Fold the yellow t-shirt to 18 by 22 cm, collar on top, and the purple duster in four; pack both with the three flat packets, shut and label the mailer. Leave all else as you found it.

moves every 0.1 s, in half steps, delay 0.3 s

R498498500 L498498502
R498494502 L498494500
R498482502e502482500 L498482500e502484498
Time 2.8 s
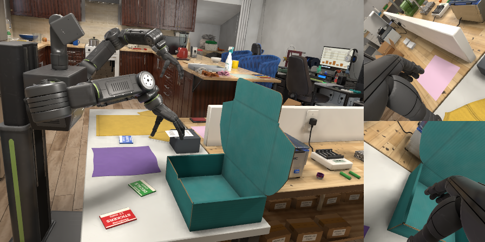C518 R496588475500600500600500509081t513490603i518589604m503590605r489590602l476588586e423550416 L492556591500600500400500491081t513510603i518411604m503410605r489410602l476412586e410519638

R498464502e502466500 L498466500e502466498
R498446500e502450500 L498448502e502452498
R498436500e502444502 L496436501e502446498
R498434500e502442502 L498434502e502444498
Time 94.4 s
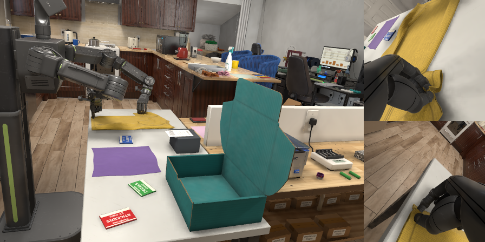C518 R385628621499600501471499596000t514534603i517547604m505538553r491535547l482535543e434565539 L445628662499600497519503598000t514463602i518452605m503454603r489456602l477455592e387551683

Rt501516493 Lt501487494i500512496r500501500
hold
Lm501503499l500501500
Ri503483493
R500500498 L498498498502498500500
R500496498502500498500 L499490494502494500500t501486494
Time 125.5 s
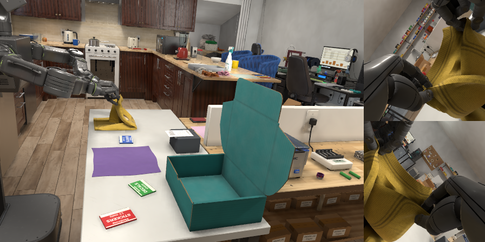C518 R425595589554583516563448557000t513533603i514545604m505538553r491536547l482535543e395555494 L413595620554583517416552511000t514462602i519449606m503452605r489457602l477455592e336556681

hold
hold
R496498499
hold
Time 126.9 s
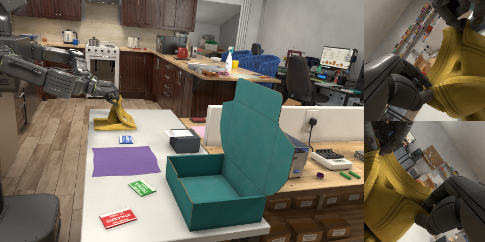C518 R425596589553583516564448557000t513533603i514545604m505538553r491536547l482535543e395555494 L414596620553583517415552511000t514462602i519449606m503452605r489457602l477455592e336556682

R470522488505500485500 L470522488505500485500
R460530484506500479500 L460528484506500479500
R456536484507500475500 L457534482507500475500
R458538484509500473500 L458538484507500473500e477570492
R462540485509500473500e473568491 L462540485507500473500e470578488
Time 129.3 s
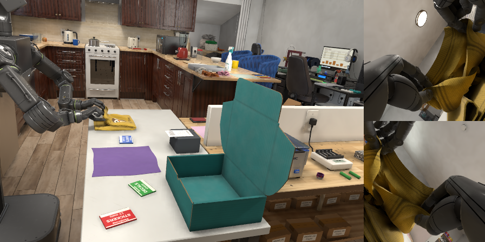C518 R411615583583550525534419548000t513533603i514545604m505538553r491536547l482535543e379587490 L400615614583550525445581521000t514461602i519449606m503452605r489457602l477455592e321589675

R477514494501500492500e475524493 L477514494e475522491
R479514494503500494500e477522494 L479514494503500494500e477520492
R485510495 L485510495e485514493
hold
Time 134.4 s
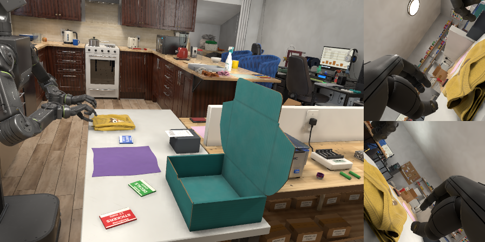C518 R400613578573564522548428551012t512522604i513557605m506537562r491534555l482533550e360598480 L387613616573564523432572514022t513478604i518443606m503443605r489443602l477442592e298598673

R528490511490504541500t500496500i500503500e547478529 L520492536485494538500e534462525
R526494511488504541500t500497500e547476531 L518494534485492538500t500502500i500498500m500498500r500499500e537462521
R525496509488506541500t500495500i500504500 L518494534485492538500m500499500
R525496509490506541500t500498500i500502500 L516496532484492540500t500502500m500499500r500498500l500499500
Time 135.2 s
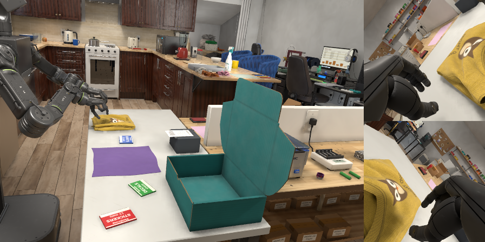C518 R410610582538592510575463554021t512516604i513563605m506537562r491534555l482533550e375592489 L394610629537592513407538498026t512480604i518441606m503441605r489441602l477439592e308586682

R514496503491506537500t500494500i500506500e556426515 L506496522485494534500i500499500e531468508
R510496500491506535500t500498500i500502500e544438514 L505496517488494532500m500499500r500499500e530462512
R506496499493504527500t500496500i500504500e530454512 L502496513491496525500e526462511
R504496499494502519500 L500496510492496519500e521468508
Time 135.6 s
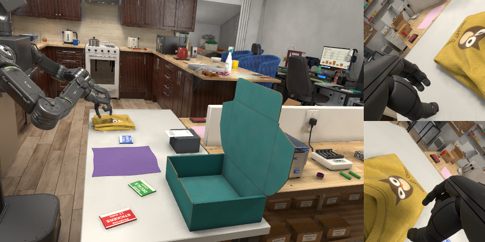C518 R413610583517598504583483553028t513511604i513567605m506537562r491534555l482533550e383585493 L396610633516599506402516491028t512481604i518440606m503440605r489440602l477438592e313582683

R500496500498502512500 L499496506496498511500
L498498502
Rt500499500
hold
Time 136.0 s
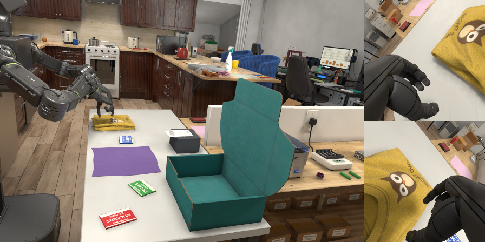C518 R413610583502600500586498552034t513508604i513571605m506537562r491534555l482533550e389576495 L396610635502600501401502488029t512481604i518440606m503439606r489439602l477438592e317576685

hold
Rt500499500i500501500
Rt500496501i501506501m499501510r500500503l500500501
Rt500490500i503512500m498508527r500499520l501497510
Rt500486499i504514499m498532540r498519542l499508532
Rt500487498i504511498m499550532r497547543l495535540
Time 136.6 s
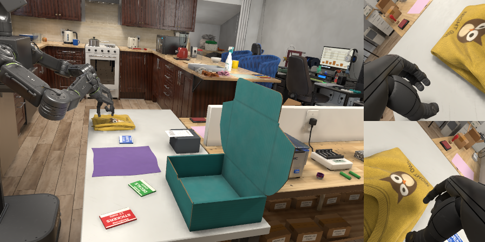C518 R413610583500600500586500551037t512506605i513573606m505536564r491534556l482532550e389576495 L396610635500600500401500488029t512481604i518440606m503439606r489439602l477438592e318575685

Rm500539517r498550527l493553526
Rm500523502r500535507l495545507
Rm500511499r501516498l499524496
Rm500507499r500510498l500509496
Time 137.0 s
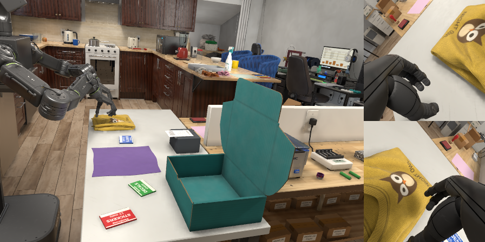C518 R413610583500600500586500551075t512492604i517587605m503573605r489561602l480549589e389576495 L396610635500600500401500488029t512481604i518440606m503439606r489439602l477438592e318575685

Rl500505497
B500498500
Rr500501500 B501492500
B503484500
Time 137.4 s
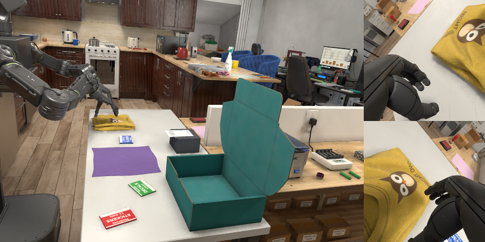C518 R413610583500600500586500551081t512490603i517589604m503589605r489589602l477584588e389576495 L396610635500600500401500488029t512481604i518440606m503439606r489439602l477438592e318575685

R501500494 B504475500
B505467500
B506459500
B508453500
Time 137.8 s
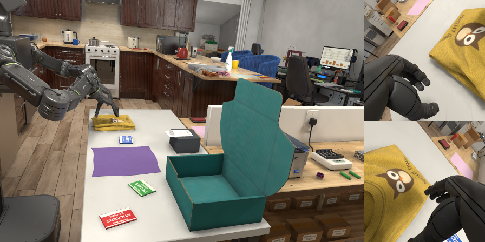C518 R416610578500600500586500551081t512490603i518589604m503590605r489590602l477585587e392576489 L399610630500600500401500488029t512481604i518440606m503439606r489439602l477438592e321575679

B509447500
B509442500
B509438500
B510435500
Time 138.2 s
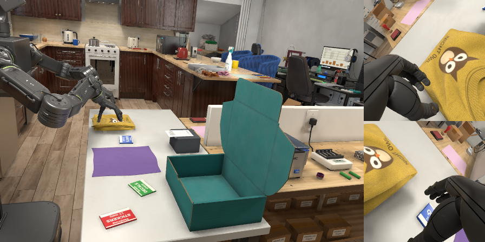C518 R424610562500600500586500551081t512490603i518589604m503590605r489590602l477585587e398576476 L406610614500600500401500488029t512481604i518440606m503439606r489439602l477438592e327575666

B511433500
B511432500
B511432500
B510434500
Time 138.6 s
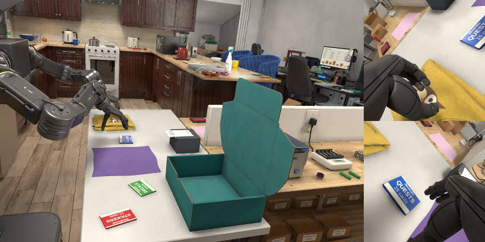C518 R436610536500600500586500551081t512490603i518589604m503590605r489590602l477586587e410576452 L418610588500600500401500488029t512481604i518440606m503439606r489439602l477438592e339575641

B510436500
B510440499
B509444499
B508450500
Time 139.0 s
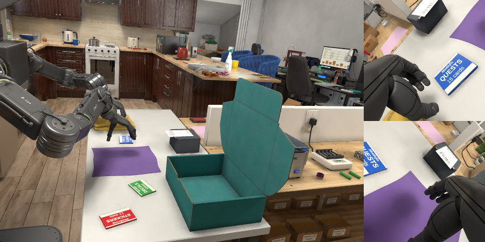C518 R451610506500600500586500551081t512490603i518589604m503590605r489590602l477586587e426576418 L433610558500600500401500488029t512481604i518440606m503439606r489439602l477438592e355575608

B507456501
B506463500
B504470500
B503479500
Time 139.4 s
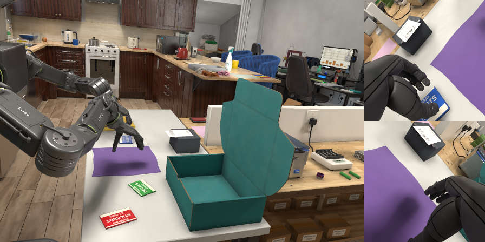C518 R460610487500600501586500551081t512490603i518589604m503590605r489590602l477586587e434576401 L443610539500600500401500488029t512481604i518440606m503439606r489439602l477438592e364575591

B502487500
hold
hold
B500500500
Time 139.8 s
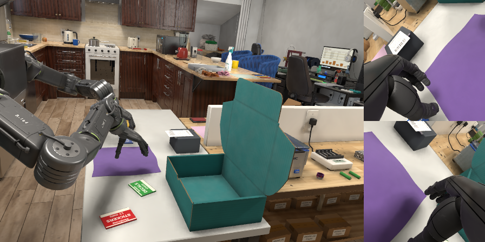C518 R465610475500600501586500551081t512490603i518589604m503590605r489590602l477587586e441576388 L448610527500600500401500488029t512481604i518440606m503439606r489439602l477438592e370575578

hold
hold
hold
hold
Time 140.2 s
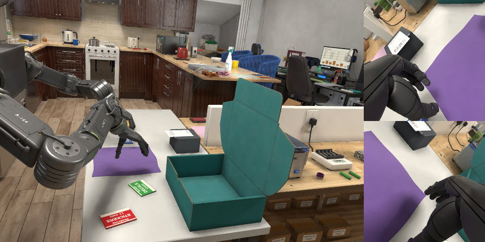C518 R465610476500600500586500551081t512490603i518589604m503590605r489590602l477587586e441576388 L448610528500600500401500488029t512481604i518440606m503439606r489439602l477438592e370575578

hold
hold
hold
hold
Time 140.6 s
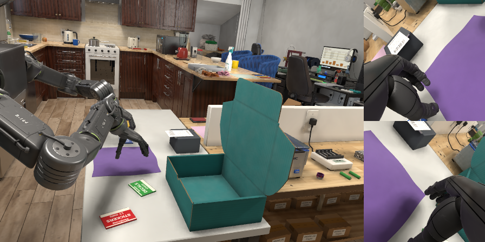C518 R465610475500600500586500551081t512490603i518589604m503590605r489590602l477587586e441576388 L448610528500600500401500488029t512481604i518440606m503439606r489439602l477438592e370575577

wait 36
R498502500t500502501i500498501m500498500r500497500l500499500 L498502500
R496506501500502500500t500506501i500494501m500497500l500497501e502498502 L496506499500498500500e502494502
R493512503500504500500m500495500r500495500e503498505 L496512501e499490506
R491516504500506498500t500507501i500494500m500495500r500495500l500497501e503498507 L493516503500496498500t500501500i500499500l500499500e497490506
R491520504500508498500t500506500i500495500m500495500r500495500l500498501e502500509 L493520503e495496503
R491522504500508498500t500506500i500495500m500493500r500495500l499497501e502502511 L493522503500496498500
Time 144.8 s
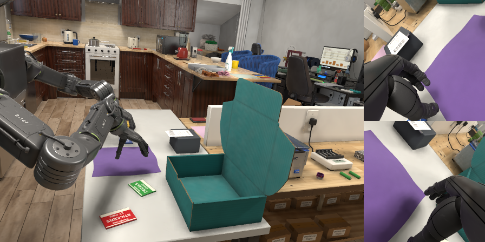C518 R465611476500600500586500551081t512491604i517587605m503588605r489588602l477584588e441576388 L448611528500600500401500488029t512481604i518440606m503439606r489439602l477438592e370574577

R491522504500508500500t500505500i500494500r500495500l499497501e502502511 L493522503
R493522505500508500500t500506500i500495500m500493500r500493500l500495501e502502511 L493522503500496500500m500499500r500499500
R493522505500508500500t500506500i500495500m500495500l500496500e502502511 L493522503500496500500
R495522503500508498500t500508500i500495500m500493500r500493500l500497500e502502509 L496522501500496500500
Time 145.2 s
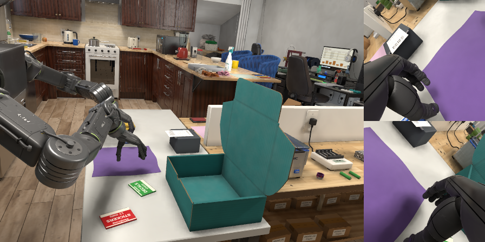C518 R464614477501600500588499548068t513500604i517579605m504582605r489582602l477579590e441576389 L447614528501600500401501486030t512482604i518439606m503439606r489439602l477437592e369573578

R495522503500506498500t500505500i500495500m500490500r500494500l499499499e500504508 L496522501500496498500
R496522501500506498500t500507500i500493500m500493500r500493500l499498499e500504508 L496522499500496498500t501501500l500499500
R496522501500506500500t500504500m500495500r500490500l499495498e503500507 L496522499
R496522499500506500500t500504500i500495500m500495500r500495500e503498507 L498522500500496500500
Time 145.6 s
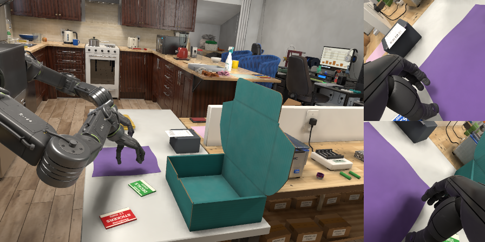C518 R463618477501600500590499543052t512508604i517572605m504573605r489573602l478569593e442576391 L446618529501600500401501483031t512482604i518439606m503439606r489438602l477437592e368575578

R498522500t500504500i500495500m500495500r500495500l500501499e505494505 L498522500
R498522500t500504500m500496500r500497500l499500500e504494503 L498524500
R498522498500502500500t500502500i500499500m500499500l500499500e504494503 L498524498
R498522500t501509498i500495499m500497499l500498500e504494503 L498522498
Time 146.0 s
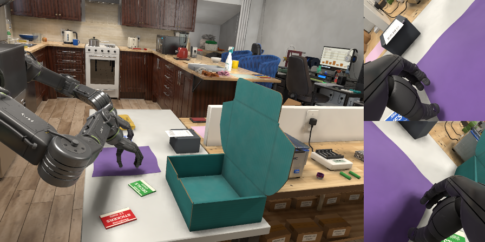C518 R463621478501600500591499541041t513513604i517566605m504566605r489565602l477564592e442576392 L446621529502600500402502482032t513483604i518439606m503438606r489438602l477436592e367576578

R498520500t500502500i500499500m500499500e506492503 L498520498
R498518498t501510498i500494499m500497499e506492503 L498518500
R498514498t500497501i500502501m500501501e504494503 L498514500
R498510498 L498510500
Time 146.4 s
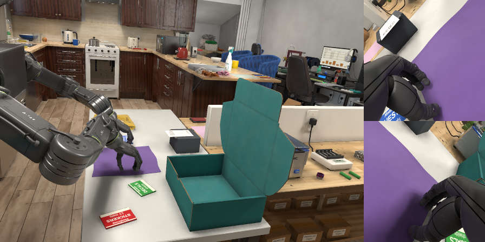C518 R463626478501600500592499539029t513519604i517561605m504561605r489562602l477563592e443575392 L446626529501600500402501481032t513483604i518439606m503438606r489438602l477436592e367578577

R498506500
Rt499494501
Rt499493501i501503500
R498506500500500500500t499492501 L500506500
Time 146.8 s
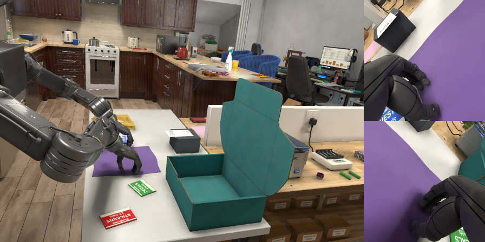C518 R463628478502600500592498539025t513522604i517560605m504560605r489562602l477563592e443574393 L446628529501600500402502481032t513483604i518439606m503438605r489438602l477436592e367579576

Rt499491501i501504500m499502500 Lt499501501
Rt499490501
Rt499490501m499503500 L498506500500500498500
R498506498501500496500t500490501m500503501
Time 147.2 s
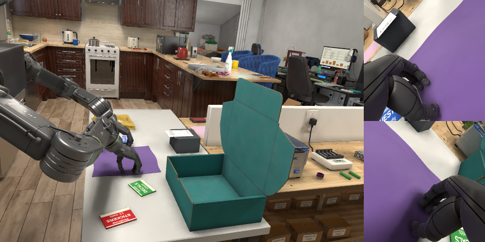C518 R463628478502600500592498539026t513522604i518561605m504560605r489562602l477563592e443574393 L446628529501600500402501481032t513483604i518439606m503439605r489438602l477436592e367579576

Rt500497501m500501501r500496500l500497500 L498508500501500496500t500495499i500503499m500501499r500505500l500504500
Rt501507500i499496500m501498500r500495500l500495500 Lt501488498i499507499m500503499r500507500l500507500
Rt501516497i499491499m501495499l500496500 Lt502482496i499510498m500505499
Rt502520495i499489498m500494498 Lt502483495m500505499
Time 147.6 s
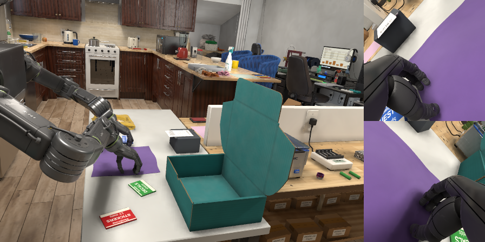C518 R463628478503600501592497539032t512518604i518563605m503563605r489562602l477563592e443574393 L446627529502600500402502481031t512483605i518439606m503438605r489438602l477436592e367579576

Rt502518495i500490498m500494499r500498500l500497500 Lt500505502i500497501m500500501r500498500l500498500
Ri500493498m500495499r500496500l500496500 Lt499505502i500498501m500499501r500501500l500501500
Rt500502500i500497500m500496500r500496500l500495500 Lt499500501i500501501m500500501r500503500l500504500
Rt499496502i500499501r500496500l500496500 Lt500497499i500504499m500502500r500505500
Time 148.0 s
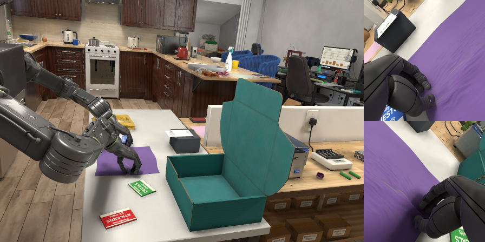C518 R463628478503600501592497539010t514534601i517554604m503557604r489557602l477559592e443575393 L446628529503600500402503481009t514467601i517448604m503443604r489445602l477443592e366579576

Rt499495502i500500501m500499501r500497500 Ll500504500
Rt499493503i500501501m500500501r500499500l501500500 Lt500499500i500502500r500503500l500503500
Rt499489503i500503501m500501501r500502500l500502500
Rt499491503 Lt500493498i500504499m500502500
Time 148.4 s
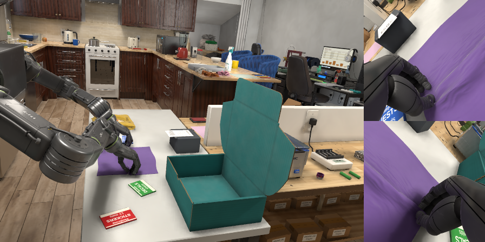C518 R463628478504600501592496539004t514536601i517551604m503553604r489552602l477553592e443575393 L446628529503600500402503481009t514468602i517449604m503444604r489448602l477446592e366579576

R498504500500500500500t499494502i500501501m500499501r500499500l500499500 Lt501487495i500508497m500505499
Rt500499500m500501500r500496500l500496500 Lr500501500l500501500
Rt501508498i500495499m500498500 Lt501491496i500506498
Rt502515494i500491497m500496498r500497500l500497500 Li500507498m500503499r500502500l500502500
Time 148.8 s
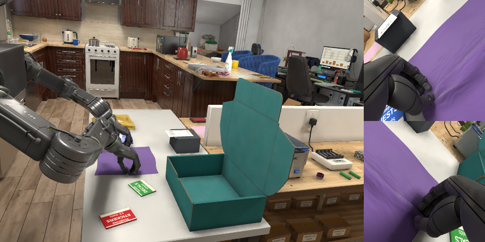C518 R463628478504600501592496539010t513531603i517553605m503553605r489553602l477555592e443575393 L446628529503600500402503481002t514463601i517451604m503447604r489450602l477448592e366579576

R496504497t502515494 Lt501491496
Rt501511496i500494498m500496499r500498500l500499500 Lm500503500
Rm500498500 Lr500501500
Ri500493498l500499500 Li500508498l500501500
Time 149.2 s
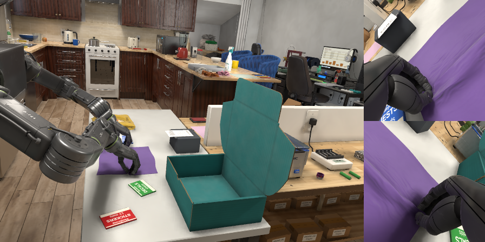C518 R463628478504600501592496539000t514537601i517549604m503551604r489549602l477551592e443575393 L446628529503600500402503481000t514463601i517452604m503449603r489451602l477450592e366579576

Rt501510496i499491498m500498500r500498500l500498500 Lt501491496m500503499r500501500
Ri499491497 Lt500491496r500501500
Rt501511495m500497499 Lt500491497i500508497r500501500l500501500
Ri500490496r500499500l500498500 Lm500502499r500502500l500502500
Ri500490497 Lt501493497i499507497
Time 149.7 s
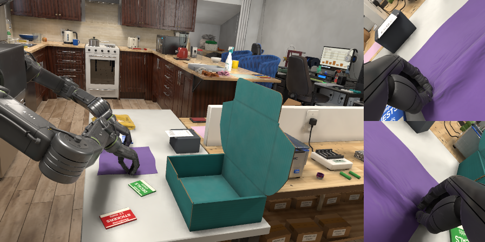C518 R463628478504600501592496539000t514538601i518550605m503549604r489547602l476549592e443575392 L446628529504600500402504481000t514461600i517452604m503450604r489452602l477451592e366579576

Lt501493497i499508497
Lm501503500
Rt501512495r500499500
Rm500497499
Ri499490496 Lt501492497m500503499r500501500
Rr500499500l501499500 Ll500501500
R498500500t501513494i499489496 L498498502i499509497
R498490498500500502500 L498488502500500502500t501491496
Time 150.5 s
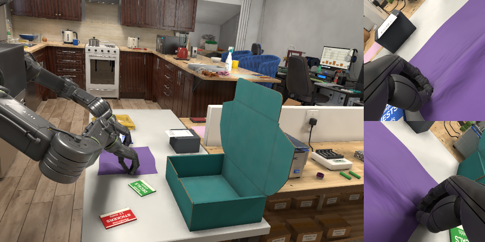C518 R463628478504600501592496539000t514538602i518549605m503547604r489545602l476546592e443575392 L446628529503600500402503481000t514459600i518453604m504452604r489455602l476453592e366579576

R498474498499500504500e511478498 L498474502499500504500
R499454496499500506500e518458499 L496454501499500504500i500510496m500504499r500501500l500501500
R497442495497500507500e524440501 L494442501499500506500
R497436495496500509500e526428503 L494436501498500510500
R497434495496500511500e524426502 L494434499496500511500e522456512
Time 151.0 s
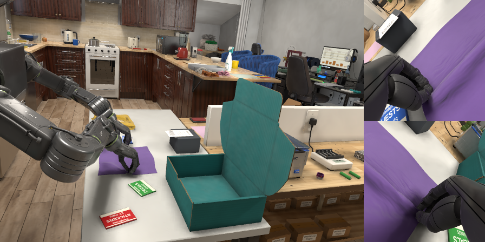C518 R463626478503600501592497539000t514539602i517549605m503547604r489544602l477546592e443574392 L446626529502600500402502481000t513458600i517453605m503452604r489456602l476454592e366579577

R497434495495500513500e520424502 L496434499496500511500e524446515
R495434495495500513500e518424503 L494434499495500513500e526440515
R493434497495500513500e513422505 L492436499495500513500e524440513
R491434496495500515500e511422504 L493434497495500515500e524440511
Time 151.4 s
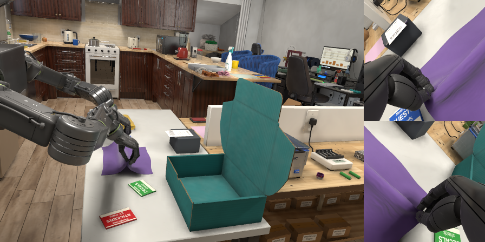C518 R462616477497600499592503539000t514539602i517549605m503547604r489544602l477546592e447563392 L445616529497600498402497481000t513458600i519454605m503452605r489456602l476455592e368574578

R491436496495498515500e507422505 L491434496495500515500e523438508
R491438496495500515500e505426505 L491438496497500516500e521438508
R491444496495500513500e501428504 L490444498497500514500e517440505
R491452496496500511500e499438504 L490452498498500512500e513444505
